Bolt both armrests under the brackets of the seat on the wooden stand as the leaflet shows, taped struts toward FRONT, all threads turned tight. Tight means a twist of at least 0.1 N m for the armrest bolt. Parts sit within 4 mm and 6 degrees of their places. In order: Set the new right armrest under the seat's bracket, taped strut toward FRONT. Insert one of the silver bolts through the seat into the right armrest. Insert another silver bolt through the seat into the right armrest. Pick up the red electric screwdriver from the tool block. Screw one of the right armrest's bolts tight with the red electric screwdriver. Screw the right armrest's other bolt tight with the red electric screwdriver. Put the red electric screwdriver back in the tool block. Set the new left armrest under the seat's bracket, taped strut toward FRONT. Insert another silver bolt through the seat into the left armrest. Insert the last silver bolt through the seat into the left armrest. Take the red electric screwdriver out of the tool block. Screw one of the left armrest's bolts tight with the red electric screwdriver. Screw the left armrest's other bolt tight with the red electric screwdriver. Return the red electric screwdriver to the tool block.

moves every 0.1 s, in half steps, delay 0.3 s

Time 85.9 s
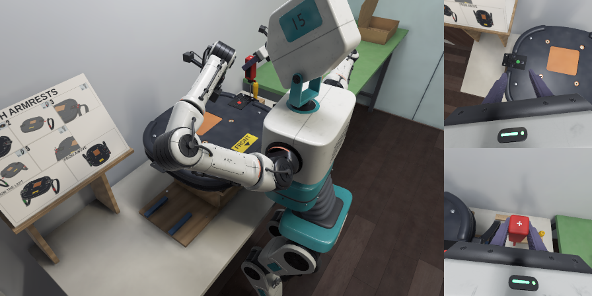C542 R523678596445571545562498579042e631655565 L467650448457589514531500595061e471611371

R499554559497496501500
R498538544
R497522527
R499506510
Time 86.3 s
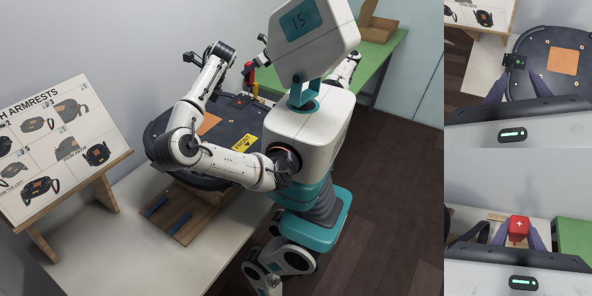C542 R523692611443571542559500581042e633657564 L467650448457589514531500595061e471611371

hold
hold
hold
hold
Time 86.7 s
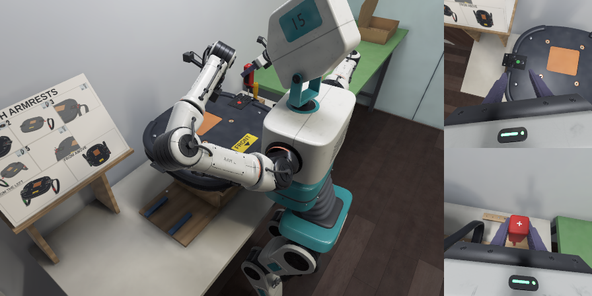C542 R523696614443571541559500581042e633657564 L467650448457589514531500595061e471611371

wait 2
R499498497
hold
R501498498
hold
R500502500
R500528500
R501554498
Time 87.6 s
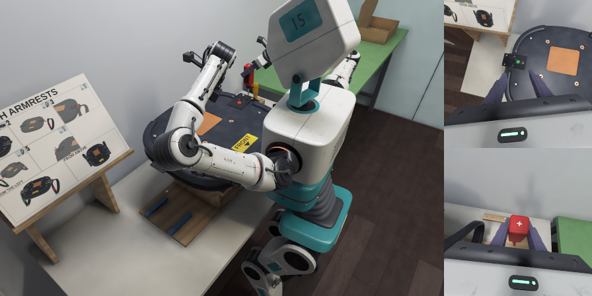C542 R523695614443571541558500581042e633657564 L467650448457589514531500595061e471611371

R501554498
R501542498
R501536498
R500534500
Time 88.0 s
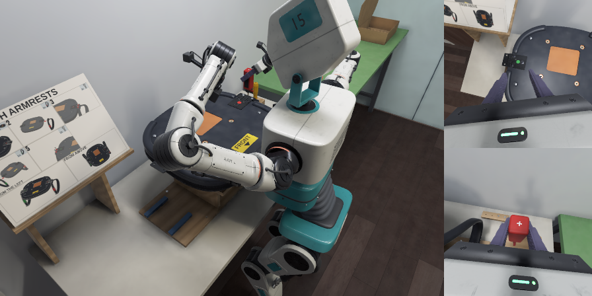C542 R523705614443571541558500581042e633658564 L467650449457589514531500595061e471611371

R502538501
R503542499
R501542498
R501540498
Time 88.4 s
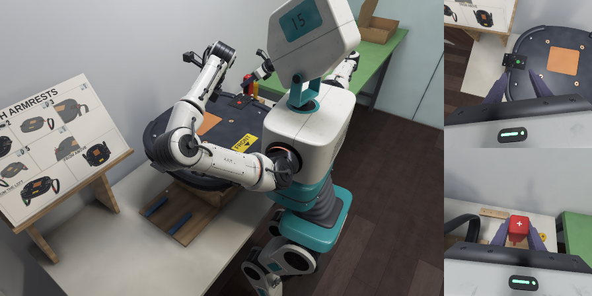C542 R523713614443571541559500581042e633658564 L467650448457589514531500595061e471611371

R500528500
R500516500
hold
R501500498
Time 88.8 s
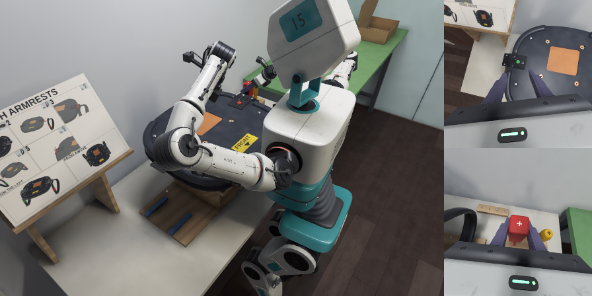C542 R523722614443571541558500581042e632659565 L467650448457589514531500595061e471611371

hold
hold
R500500500500498500526
hold
hold
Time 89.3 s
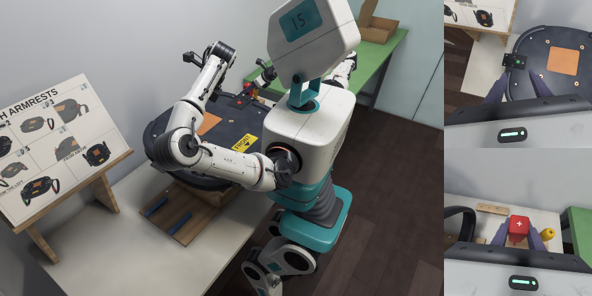C542 R523723614443571541558500581042e631659565 L467650448457589514531500595061e471611371

hold
hold
hold
R503498499
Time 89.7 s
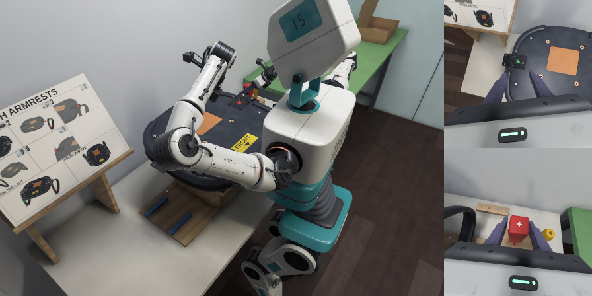C542 R522723614442571541558500582068e632659565 L467650448457589514531500595061e471611371

R503484499
R505466497
R508440494
R511418491
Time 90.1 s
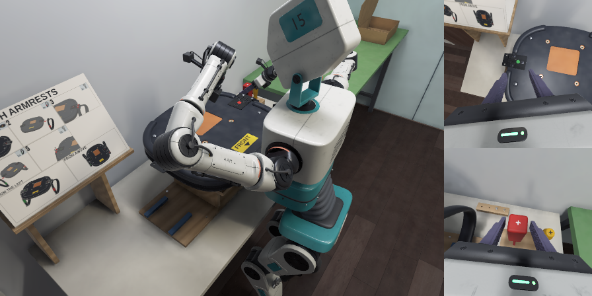C542 R523722614442571541558500582068e632659565 L467650448457589514531500595061e471611371

R520424484497502495500
R532444475495502490503
R546480463493504483500
R561512449489506477506
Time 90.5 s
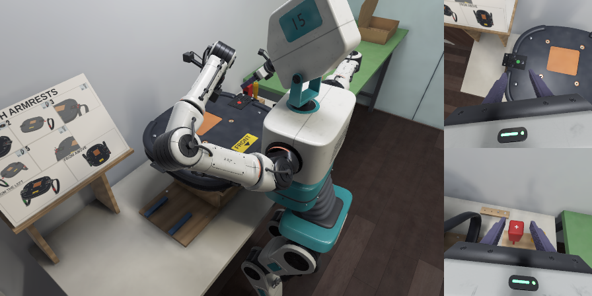C542 R526706611444572541558500581068e636658562 L467650448457589514531500595061e471611371

R568534441487506475500
R570546435485504474500
R568554434487504477500
R563558432486502478500e524508479
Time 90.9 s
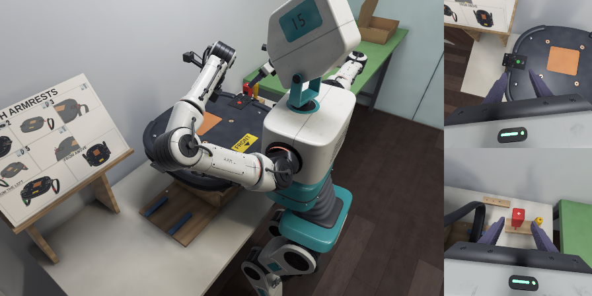C542 R538706601456582537561497579074e640658559 L467650448457589514531500595061e471611371

R559560431487502483500e524510479
R554560432486502485500e528506478
R557560431486500485500e525502477
R554558432488500485500e522500478
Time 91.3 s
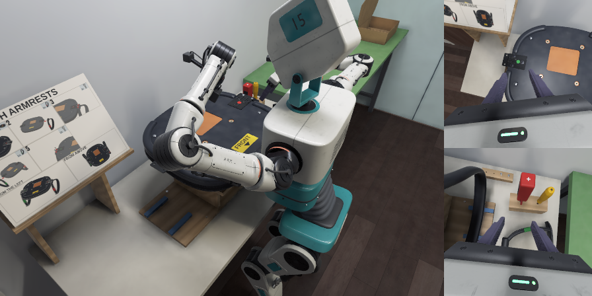C542 R552718586470591529562495578074e646660554 L467650448457589514531500595061e471611371

R551554437488500485500e521496482
R545550441489500488500e514498484
R533536458492500491500
R521520475494500494500
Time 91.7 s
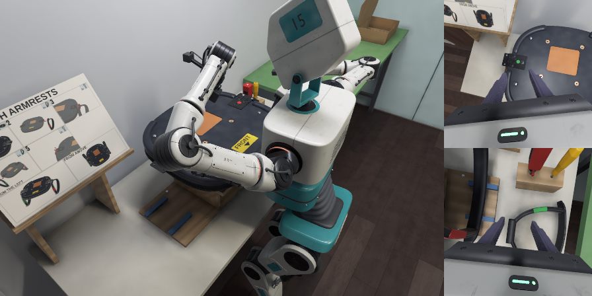C542 R563731571480596521562496579074e651660549 L467650448457589514531500595061e471611371

R510510489
hold
hold
hold
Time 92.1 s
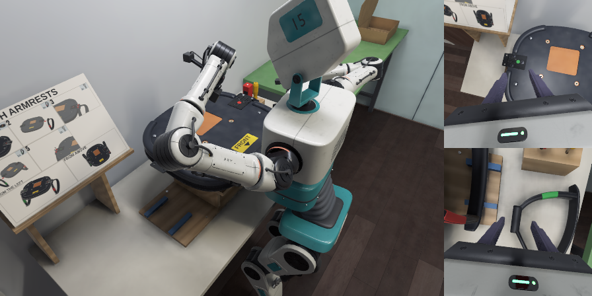C542 R568736565485597517561496579074e653659548 L467650448457589514531500595061e471611371

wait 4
R500524500
R500548500
R501566503
R501572503500500500496
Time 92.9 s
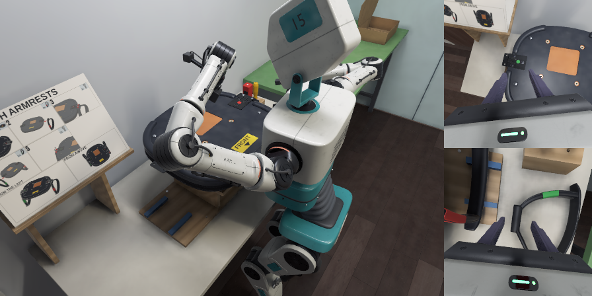C542 R568736565485597517561496579074e653659548 L467650448457589514531500595061e471611371

R500564500
R500554500500500500494
R501546498
R501540498
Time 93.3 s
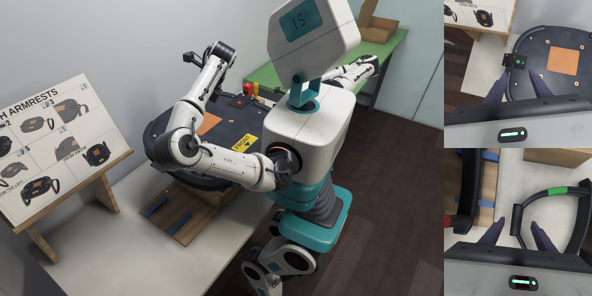C542 R568751565485598516561496579074e648658553 L467650448457589514531500595061e471611371

R500528500
R500516500
R502508501
hold
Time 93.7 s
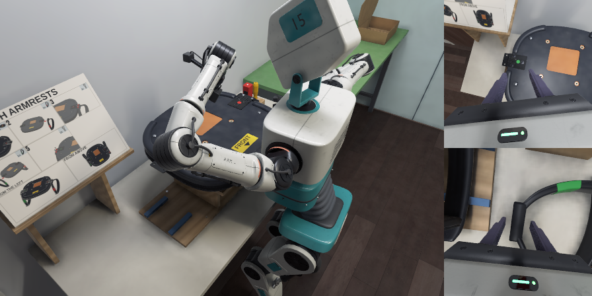C542 R568761565485598516561496579068e644659556 L467650448457589514531500595061e471611371

hold
R500500500500500500460
R500500500500500500460
R500500500500500500460
hold
R498500499500500500460
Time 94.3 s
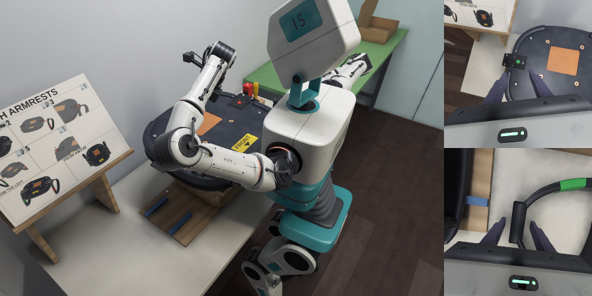C542 R568763565485597516561496579068e643659557 L467650448457589514531500595061e471611371

R500500500502500501464
hold
R500500500500500500500
hold
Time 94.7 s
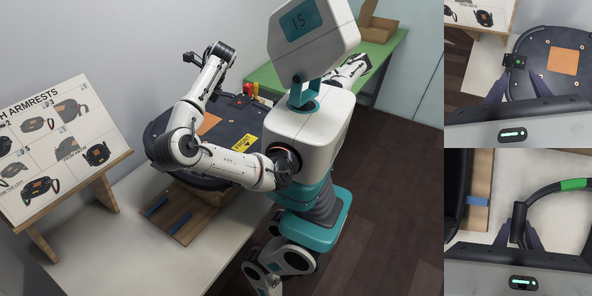C542 R568763565485597516561496579036e643659557 L467650448457589514531500595061e471611371

hold
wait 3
R499472502e516504484
R499444502
R503414503500498500500
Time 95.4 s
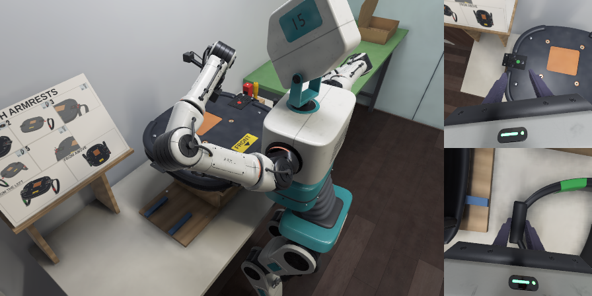C542 R568763565485597516561496579036e643659557 L467650448457589514531500595061e471611371

R508396503499494502500
R509388505496488505500e549502447
R513390504494486506500e540510450
R513392506494486506500e530514461
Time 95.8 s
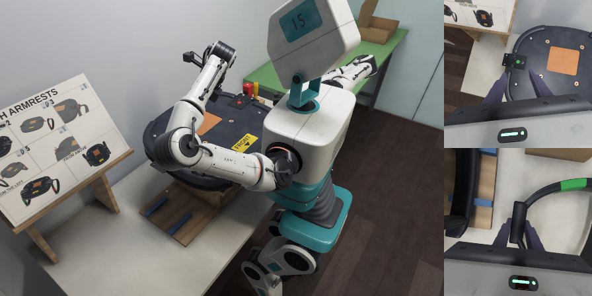C542 R569749565483598513561500580036e652658548 L467650448457589514531500595061e471611371

R513392506494488506500e516514476
R511392504494486506500e508512488
R509394499494484506500e497510503
R499400489496482505500
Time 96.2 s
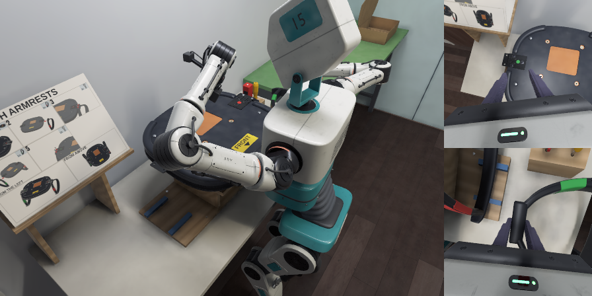C542 R571725565476597504552509585036e659661539 L467650448457589514531500595061e471611371

R489406477498478506500
R475412462503472505500
R467418449504470506500
R460422438504466506500
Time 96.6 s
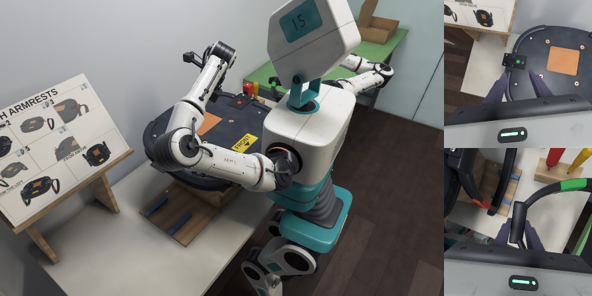C542 R572703563471595494540518590036e658662541 L467650448457589514531500595061e471612371

R455426432504464506500
R453428432506464506500
R454430430506466506500
R453438427506466506500
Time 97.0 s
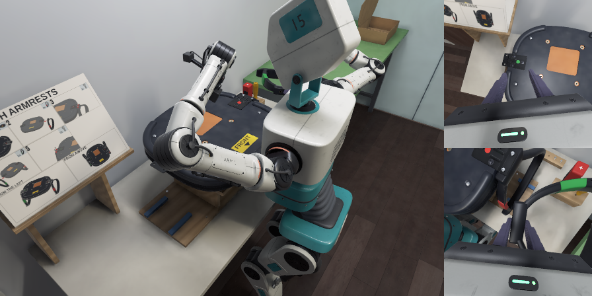C542 R564686552468594488516518597036e648659552 L467650448457589514531500595061e471611371

R450452424506466506500e415464547
R447468419507466504500e410456542
R446482415508466501500
R443494411510468501500
